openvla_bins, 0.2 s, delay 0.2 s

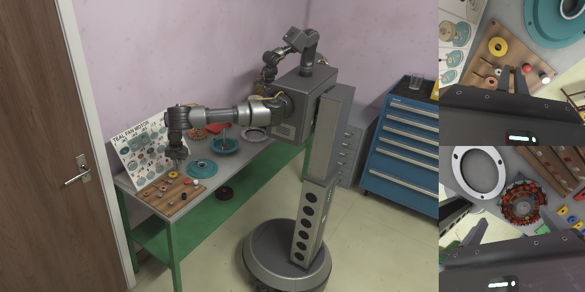R 309 -285 2135, 0 84 55, -18 -54 82, 110. L -216 112 1717, 0 84 55, 96 15 -22, 11. Base. Camera 1121, 0 -84 -55

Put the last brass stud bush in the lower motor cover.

128 128 128 128 128 128 255 155 110 149 128 116 119 18 128 128 128
